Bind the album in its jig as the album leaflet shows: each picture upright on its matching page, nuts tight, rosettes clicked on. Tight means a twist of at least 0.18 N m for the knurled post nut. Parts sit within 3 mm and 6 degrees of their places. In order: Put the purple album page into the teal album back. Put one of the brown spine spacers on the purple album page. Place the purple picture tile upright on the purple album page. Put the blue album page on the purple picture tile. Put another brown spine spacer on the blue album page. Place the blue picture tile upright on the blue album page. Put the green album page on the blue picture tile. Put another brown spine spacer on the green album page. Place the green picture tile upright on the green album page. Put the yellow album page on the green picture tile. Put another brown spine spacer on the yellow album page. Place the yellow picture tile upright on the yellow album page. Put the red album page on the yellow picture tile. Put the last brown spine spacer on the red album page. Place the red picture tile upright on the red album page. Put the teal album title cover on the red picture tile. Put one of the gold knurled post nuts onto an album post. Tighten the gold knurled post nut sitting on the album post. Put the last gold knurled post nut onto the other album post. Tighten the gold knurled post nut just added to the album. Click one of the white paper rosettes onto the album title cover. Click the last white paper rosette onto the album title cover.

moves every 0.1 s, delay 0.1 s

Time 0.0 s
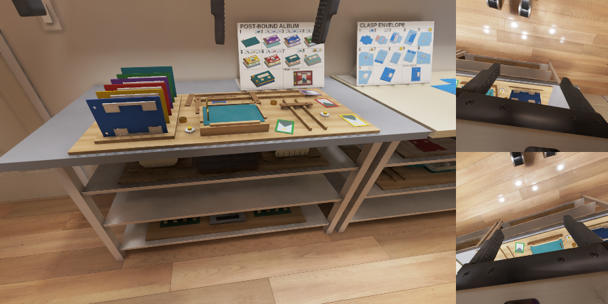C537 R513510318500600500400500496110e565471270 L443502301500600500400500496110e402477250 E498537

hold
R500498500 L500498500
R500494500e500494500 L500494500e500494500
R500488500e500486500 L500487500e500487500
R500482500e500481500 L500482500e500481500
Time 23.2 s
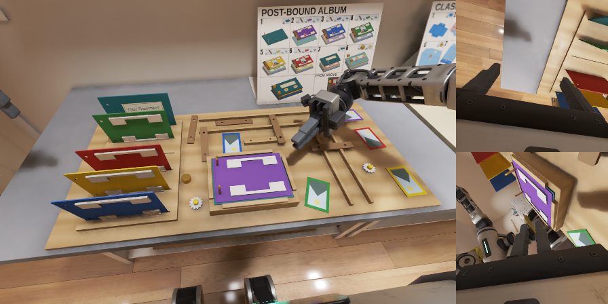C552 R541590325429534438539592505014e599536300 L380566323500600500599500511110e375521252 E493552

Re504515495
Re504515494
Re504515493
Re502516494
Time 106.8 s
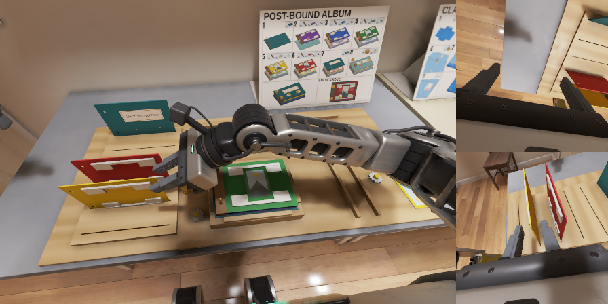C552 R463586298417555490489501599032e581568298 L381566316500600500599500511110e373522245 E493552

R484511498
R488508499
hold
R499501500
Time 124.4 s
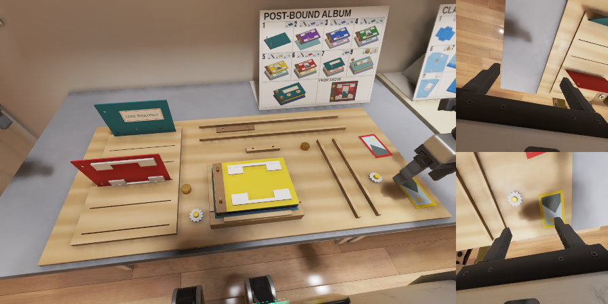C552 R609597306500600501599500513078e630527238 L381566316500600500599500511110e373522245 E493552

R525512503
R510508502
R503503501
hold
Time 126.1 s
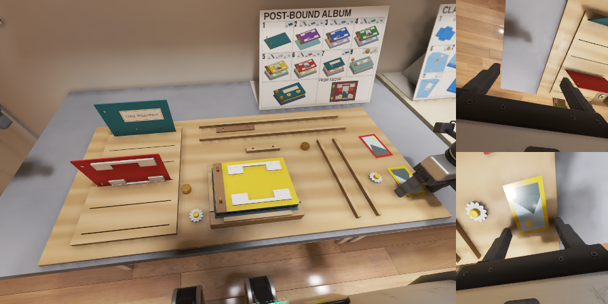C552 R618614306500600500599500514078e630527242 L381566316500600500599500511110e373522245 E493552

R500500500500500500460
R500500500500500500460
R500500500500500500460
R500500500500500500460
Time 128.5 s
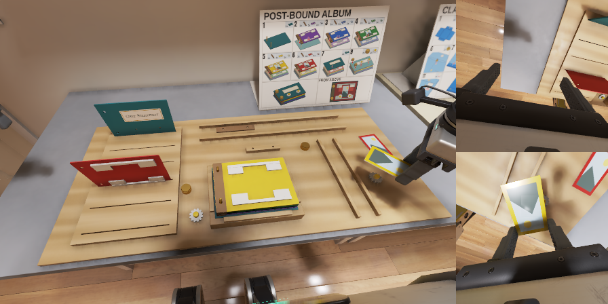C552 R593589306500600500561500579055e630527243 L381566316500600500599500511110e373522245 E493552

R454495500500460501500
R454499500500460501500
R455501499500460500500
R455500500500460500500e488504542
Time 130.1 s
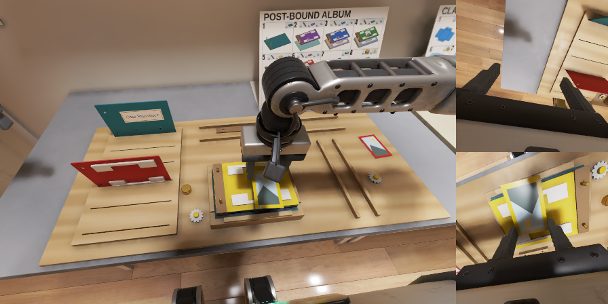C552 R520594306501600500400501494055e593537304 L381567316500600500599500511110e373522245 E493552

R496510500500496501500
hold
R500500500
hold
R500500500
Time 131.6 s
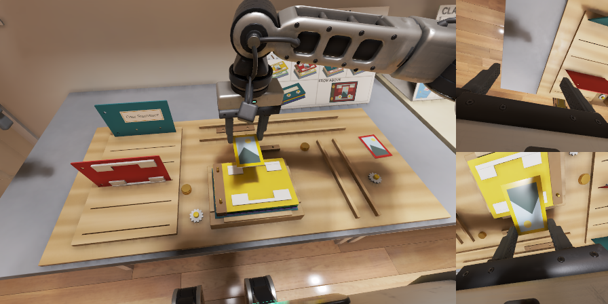C552 R509582326501600499401500489055e579532311 L381567316500600500599500511110e373522245 E493552

R485553533
R490557523
R494549513
R498535506
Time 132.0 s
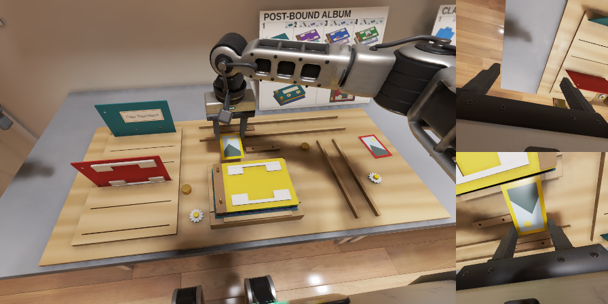C552 R502602341501600499401501489055e567541313 L381567316500600500599500511110e373522245 E493552

R500522502
R500512500
R500507500
R500505500500500500513
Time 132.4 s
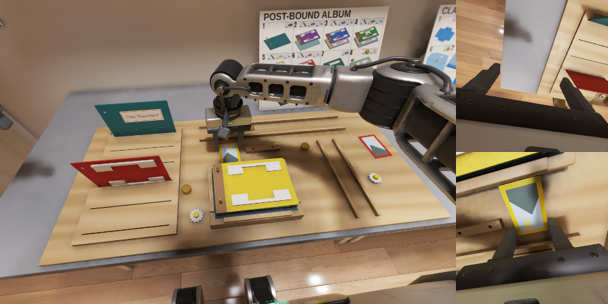C552 R501613342500600500401500489055e565546312 L381567316500600500599500511110e373522245 E493552

R500503500
hold
hold
R500499500
R500492500
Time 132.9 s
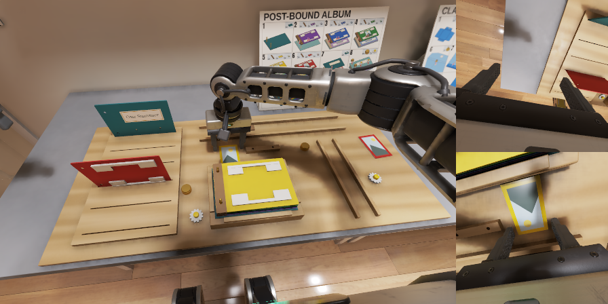C552 R501614343500600500401500489068e565547312 L381567316500600500599500511110e373522245 E493552

R500484500
R500482500
R500485500
R500492500
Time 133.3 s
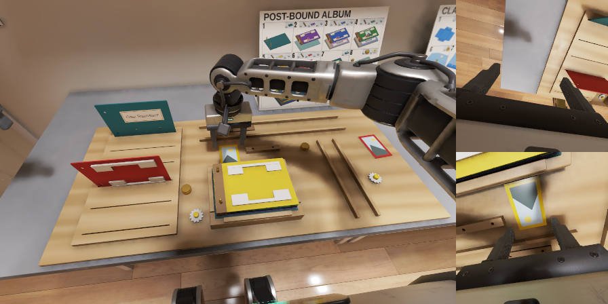C552 R501609343500600500401500489068e566544312 L381567316500600500599500511110e373522245 E493552

R500497500
hold
hold
R502495488500500500510
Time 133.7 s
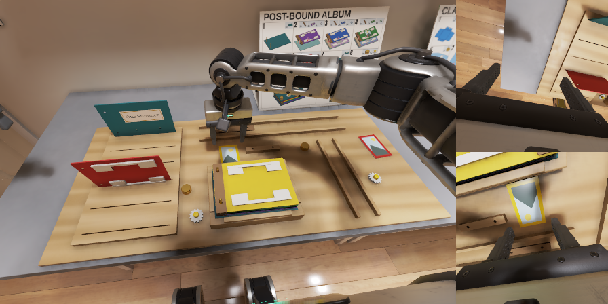C552 R501607342500600500401500489068e566543312 L381567316500600500599500511110e373522245 E493552

R503490476
R504488474
R503490478
R502495487
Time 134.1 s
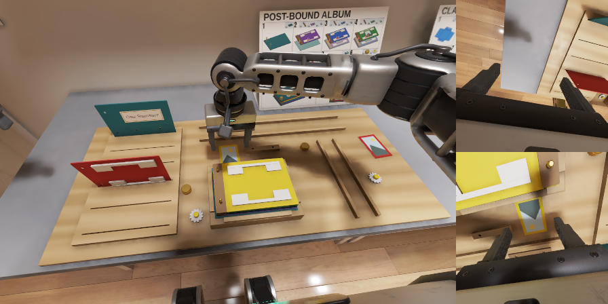C552 R502602334500600500401500489078e570542312 L381567316500600500599500511110e373522245 E493552

hold
hold
R499500500500500500500
hold
hold
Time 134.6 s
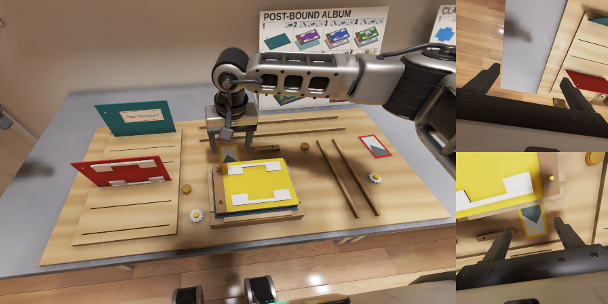C552 R502602331500600500401500489078e572541312 L381567316500600500599500511110e373522245 E493552

hold
R500511500
R500522500
R500525499
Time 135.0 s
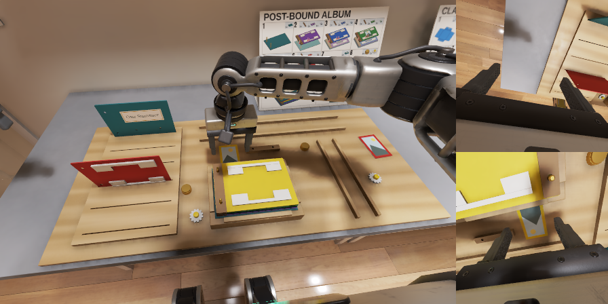C552 R502605331500600500401500489078e571542312 L381567316500600500599500511110e373522245 E493552

R499521500
R500517500
R500512500
hold
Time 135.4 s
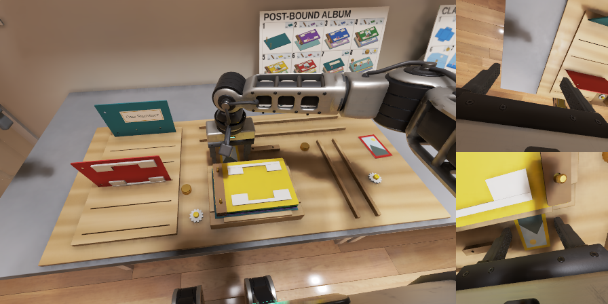C552 R502613331500600500401500489078e570547311 L381567316500600500599500511110e373522245 E493552

R500501500
R500500500500500500460
R500500500500500500460
R500500500500500500460
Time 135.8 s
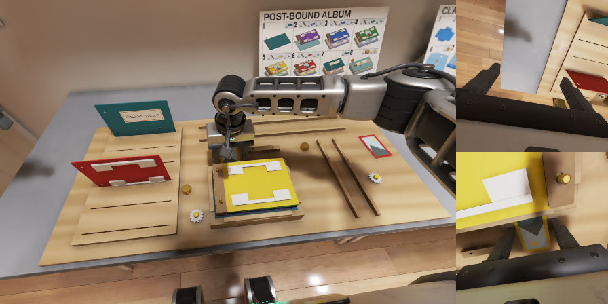C552 R502614331500600500401500489055e570547311 L381567316500600500599500511110e373522245 E493552

R500500500500500500490
R500500500500500500490
R500500500500500500490
hold
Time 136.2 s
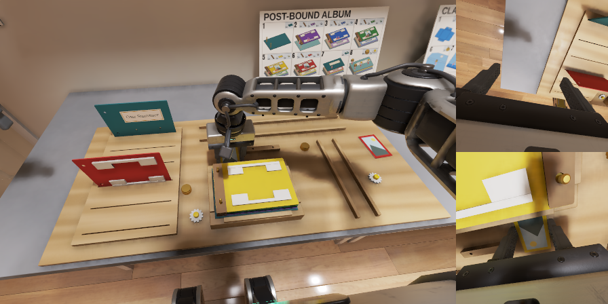C552 R502614331500600500401500489055e570547311 L381567316500600500599500511110e373522245 E493552

hold
hold
hold
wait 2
R500486499
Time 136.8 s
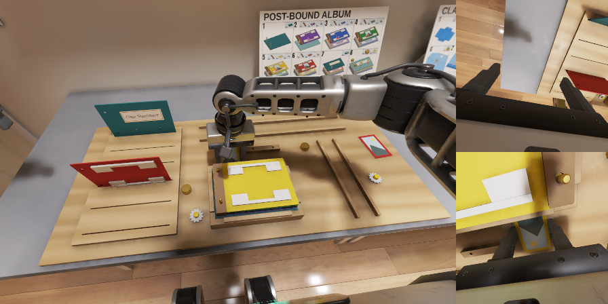C552 R502614331500600500401500489055e570547311 L381567316500600500599500511110e373522245 E493552

R501471497
R505457491
R510451481
R517454467
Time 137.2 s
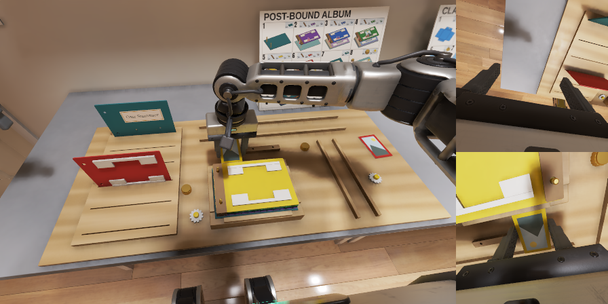C552 R503603330500600501401500489056e573542311 L381567316500600500599500511110e373522245 E493552

R524465457
R528488451
R528509451
R520522464e520509490
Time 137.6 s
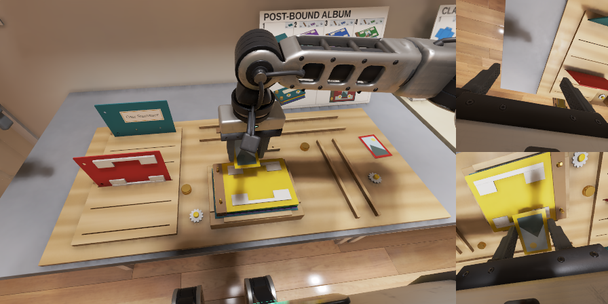C552 R512589313500600501401500489055e584536308 L381567316500600500599500511110e373522245 E493552

R510523481e509508495
R503515492
R501505497
hold
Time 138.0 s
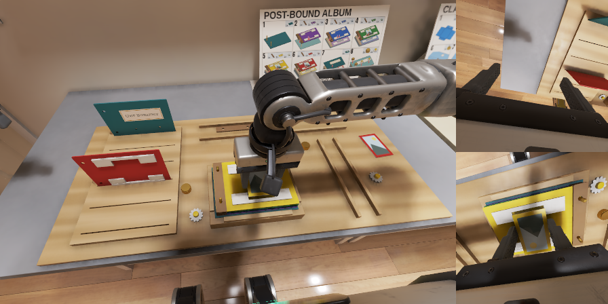C552 R518596302500600500401500489055e590538305 L381566316500600500599500511110e373522245 E493552

hold
hold
R500503500496500500500
R500505500493500500500
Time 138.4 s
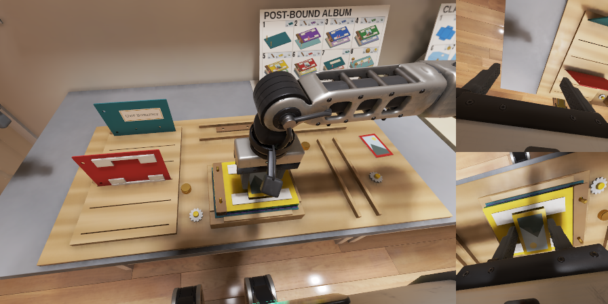C552 R518596302500600499401500489055e590539305 L381566316500600500599500511110e373522245 E493552

R501505500494500499500
R501504500496500499500
R500505500
R500505500
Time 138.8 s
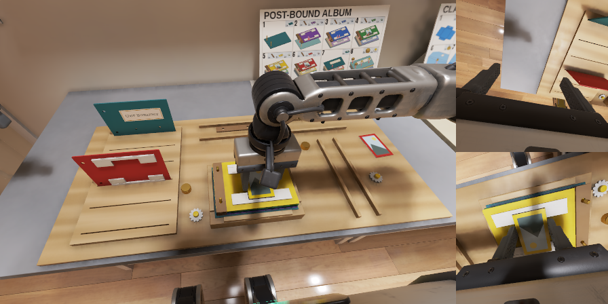C552 R518598302501600491401500489055e590540305 L381566316500600500599500511110e373522245 E493552

R500503500
hold
hold
R500500500500500500510
R500500500500500500509
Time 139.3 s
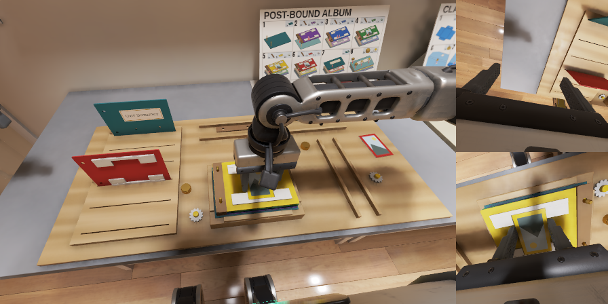C552 R518600302501600491401500489055e589541305 L381566316500600500599500511110e373522245 E493552

hold
hold
R500496500
R500490500
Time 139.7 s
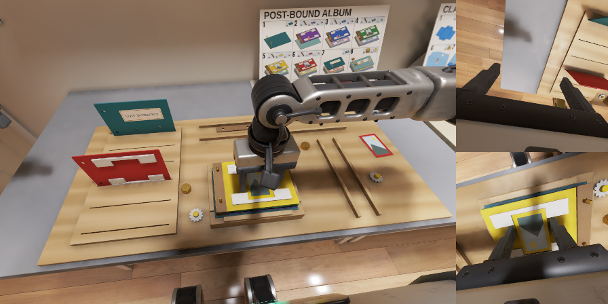C552 R518600302501600491401500489064e589541305 L381566316500600500599500511110e373522245 E493552

R500486500
R500486500
R500490500
hold
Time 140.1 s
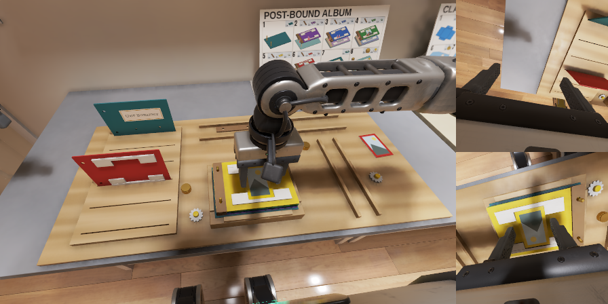C552 R518594302501600491401500489064e590538306 L381566316500600500599500511110e373522245 E493552

R500499500
hold
hold
R494499501498505502468
R488498502495510504500
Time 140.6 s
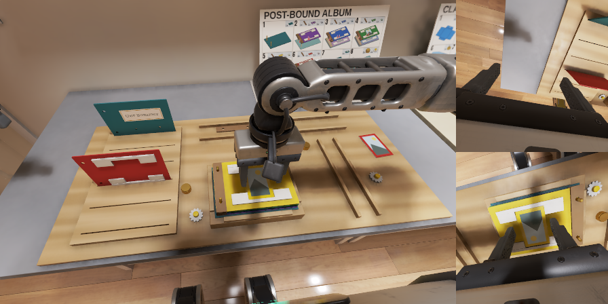C552 R518593302501600491401500489064e590538306 L381566316500600500599500511110e373522245 E493552

R481497502491515507500
R474496502488521509500
R467494504486527511500
R462492506484531513500
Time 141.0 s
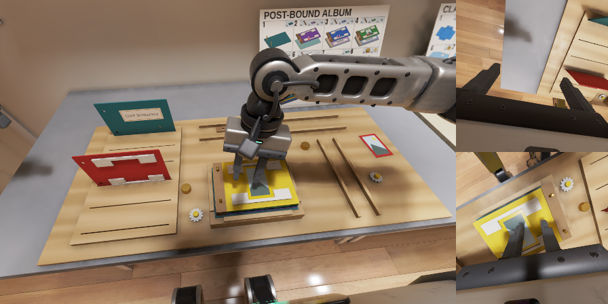C552 R508592303486597478402489517032e588540306 L381566316500600500599500511110e373522245 E493552

R459491507483532515500
R458491507482533515500
R458491508482534515500
R459490510482534515500
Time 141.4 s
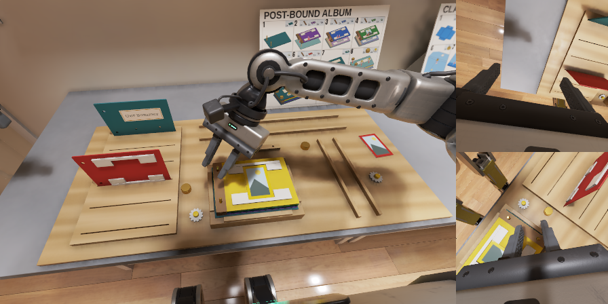C552 R490588306453583470426482565032e586547305 L381566316500600500599500511110e373522245 E493552

R460490511483533514500e498514496
R462491510484531513500e498513496
R468492509486527512500e496511497
R475493507489522510500
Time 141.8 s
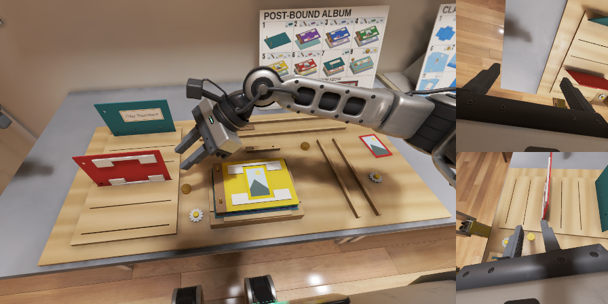C552 R474584311426564480468492594032e585554304 L381566316500600500599500511110e373522245 E493552

R482495505493515507500
R488497503495510505500
R494498502
R499499501500502501500
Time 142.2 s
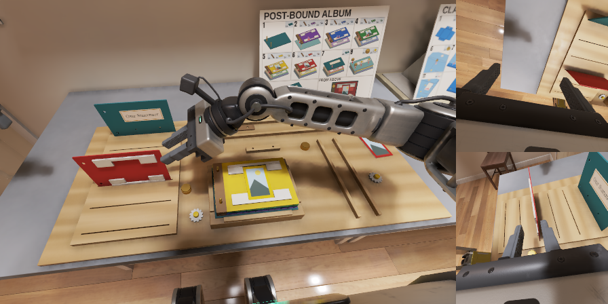C552 R467582313417555490489500599032e583557303 L381566316500600500599500511110e373522245 E493552

hold
R500501500500500500500
hold
R499501499
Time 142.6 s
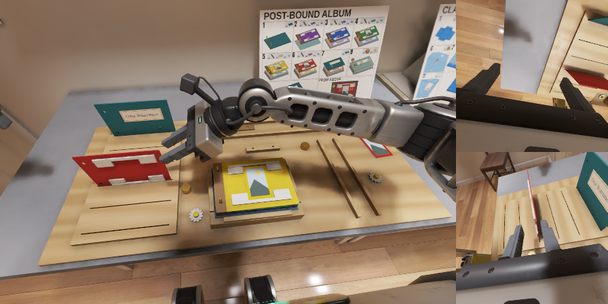C552 R466582313416554491489500599032e583557303 L381566316500600500599500511110e373522245 E493552

R491506499
R483512498
R479514498
R480513498
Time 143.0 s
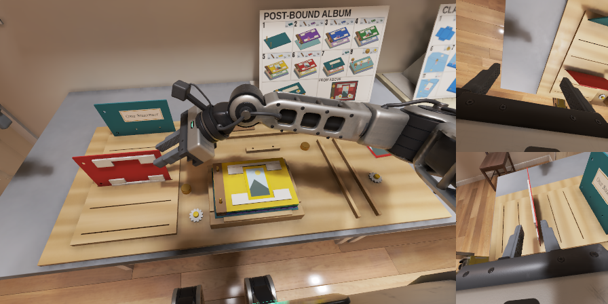C552 R462586313417554491489500599032e579559304 L381566316500600500599500511110e373522245 E493552

R484510498
R489507498
R495504499
hold
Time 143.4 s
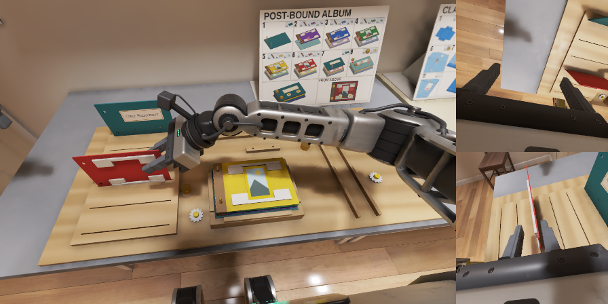C552 R456589312417554491489500599032e573562305 L381566316500600500599500511110e373522245 E493552

R500500500
R500500500500500500468
hold
hold
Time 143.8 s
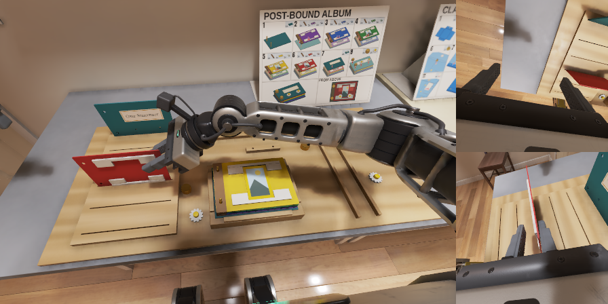C552 R455590312417554491489500599009e572562305 L381566316500600500599500511110e373522245 E493552

hold
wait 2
R500488500
R501476500
R505465500
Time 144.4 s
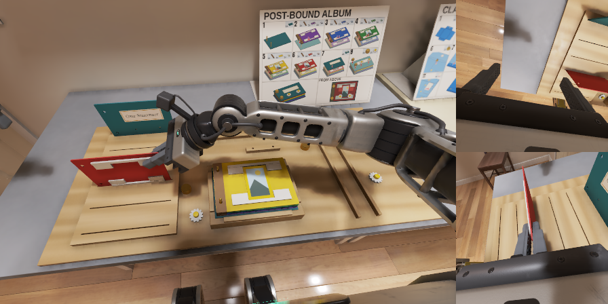C552 R455588312417554491489500599005e572561305 L381566316500600500599500511110e373522245 E493552

R509458501
R514448503
R517443502499500500500
R523450501493500499500
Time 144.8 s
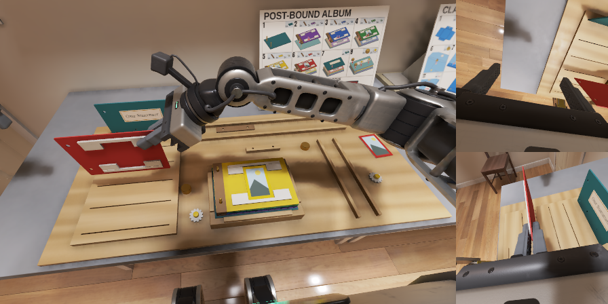C552 R458573312417555491489500599005e576552308 L381566316500600500599500511110e373522245 E493552

R530465501486501497500
R539487502476502496500
R545505501468502495500
R549514500463502494500
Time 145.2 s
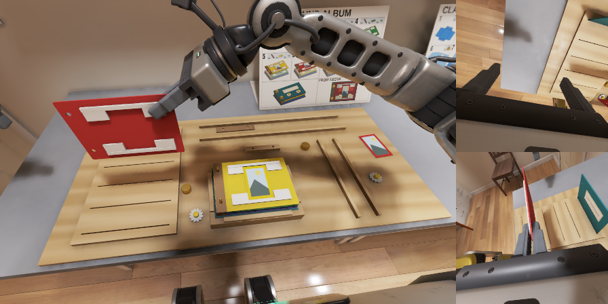C552 R472555313419555481492521598005e584546307 L381566316500600500599500511110e373522245 E493552

R551515500461502493500
R552515501461502493500
R552517502461503493500
R552524502462503493500
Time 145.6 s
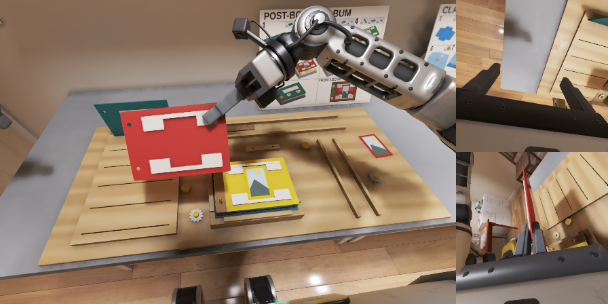C552 R494560313422544456499570572005e596551299 L381566316500600500599500511110e373522245 E493552

R551532502464502493500
R548538503468502494500e512510485
R543540503472502495500
R535535502478501496500
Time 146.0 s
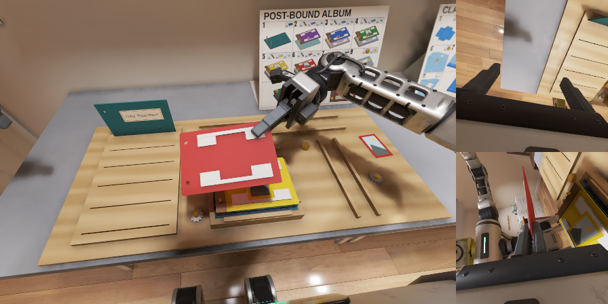C552 R515572314423524440509596527005e603555291 L381566316500600500599500511110e373522245 E493552

R525529501484501496500
R514526500491500497500
R505523500496500499500
R501514500
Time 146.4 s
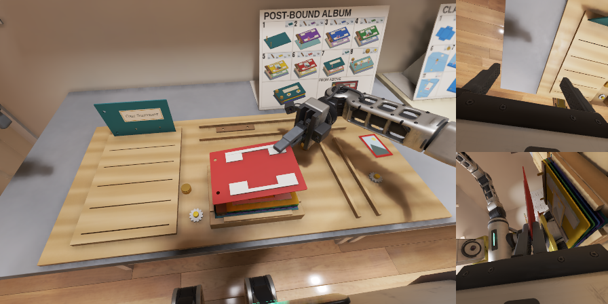C552 R527583315423512437514599503005e603560288 L381566316500600500599500511110e373522245 E493552

hold
hold
hold
hold
R500504500500500501500
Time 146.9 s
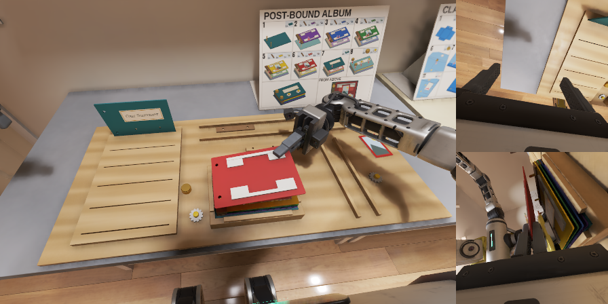C552 R527588315423512437514599501005e602561288 L381566316500600500599500511110e373522245 E493552

R501507501501500501500
R500508501
R500508500
R500508500
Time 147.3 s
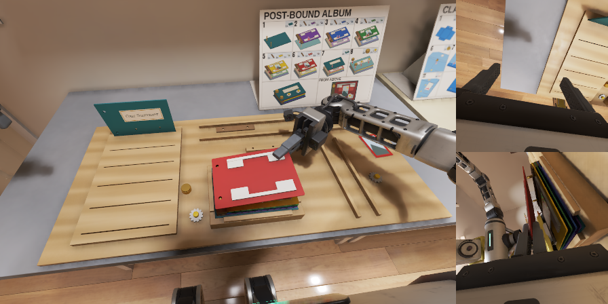C552 R527590315423512437513599502005e601562288 L381566316500600500599500511110e373522245 E493552

R500507500
R500504500
R500502500
hold
